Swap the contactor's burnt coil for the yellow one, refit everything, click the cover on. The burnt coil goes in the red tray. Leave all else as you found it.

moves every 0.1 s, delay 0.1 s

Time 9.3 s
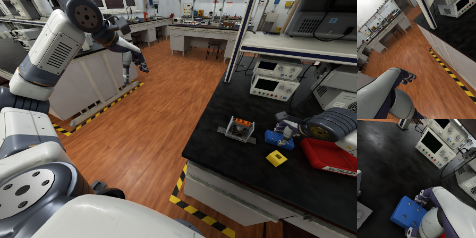C544 R611606330501600500544499590051t515513625i524580625m506580624r490543556l478542551e634561232 L458551368500600500456500410096t515512623i521394624m504394625r487393622l472396602e388553317

Rt500497500i501503500m500503500
R500502500t500496500i500505500m500504500
R500498500t500487499i500514500m500514501r500500503l500498504
R500487500t500491499i499510500m500511501r500499504l500499503
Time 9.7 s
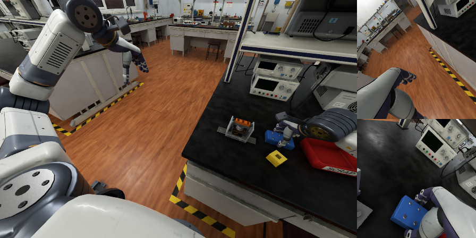C544 R611606330500600500544500590065t515507624i525587626m507586625r490543556l478541551e634561231 L458551368500600500456500410096t515512623i521394624m504394625r487393622l472396602e388553317

R498476500t500508500i499492500m500493501r500498510l501498508
R489470502i499489500m500488500
R477471504t500513501i500489500m500488500
R465472507t500510500i500489500m500488500
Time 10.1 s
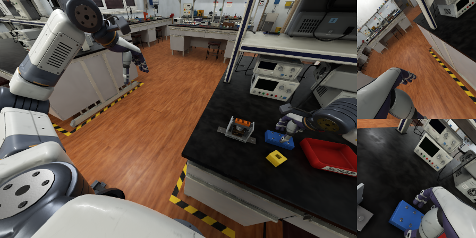C544 R608597331500600500544500590054t515512624i524582626m507581626r490540566l479539559e634558233 L458551368500600500456500410096t515512623i521394624m504394625r487393622l472396602e388553317

R456475508t500509500i500489500m500489500
R451478509t500508500i500494500m500494500
R449480509t500503500i500496500m500497500
R447481509t500499500m500498500
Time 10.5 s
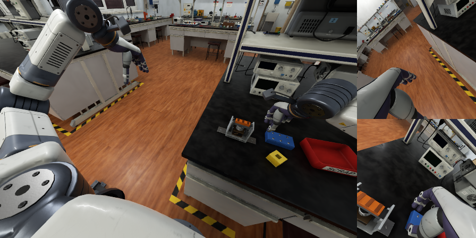C544 R590587334500600500545500590034t515522625i524571626m507571626r490541566l479539559e630553244 L458551368500600500456500410096t515512623i521394624m504394625r487393622l472396602e388553317

R450483509t500504499i500496499m500496499r500500499
R458494508t500502500i500499500m500500499r500499500
R468505506t500505500i500494500m500495500
R482515503t500504500
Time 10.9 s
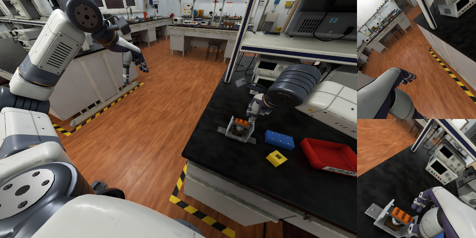C544 R570583338500600500545500590028t515525624i524568626m507568625r490540566l479539559e621549261 L458551368500600500456500410096t515512623i521394624m504394625r487393622l472396602e388553317

R494518501t500505500i500494500
R500513500t500505500i500494500m500495500r500501500
R501506500t500504500i500494500m500494500
Rt500504500i500494500
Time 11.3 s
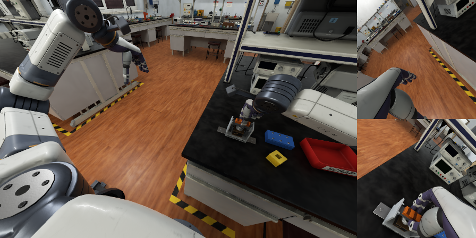C544 R568588338500600500544500590017t515530625i524561626m507563626r490540566l479539559e620552262 L458551368500600500456500410096t515512623i521394624m504394625r487393622l472396602e388553317

Rt499500500i500499500m500494500
Rt500510497i499494498m499496498r500500499l500500499
Rt501520494i498490496m499493496r500500497l500500497
R500500499t503527490i497486495m499490494
R500496499i497487495r500500497
